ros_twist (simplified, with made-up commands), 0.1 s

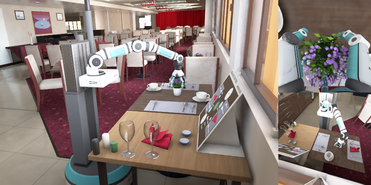R 655 421 97, 0 0 -100, -59 81 0, 134, tips 0 -79 146, 68 -18 147, 41 61 146, -42 60 146, -54 -14 146. Base. Camera 885 -1552 659, -28 91 -30, 96 28 -4

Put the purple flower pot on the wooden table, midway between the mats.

twist: {linear: {x: -0.002, y: 0.004, z: -0.010}, angular: {x: 0.00, y: 0.00, z: 0.00}}
gripper: {position: 0.119}
thumb: {thumb_x: 0.000, thumb_y: 0.000, thumb_z: 0.000}
index: {index_x: 0.000, index_y: 0.000, index_z: 0.000}
middle: {middle_x: -0.001, middle_y: 0.011, middle_z: 0.000}
ring: {ring_x: 0.000, ring_y: 0.000, ring_z: 0.000}
little: {little_x: 0.000, little_y: 0.000, little_z: 0.000}
cmd_vel: {linear: {x: 0.000, y: 0.000}, angular: {z: 0.00}}
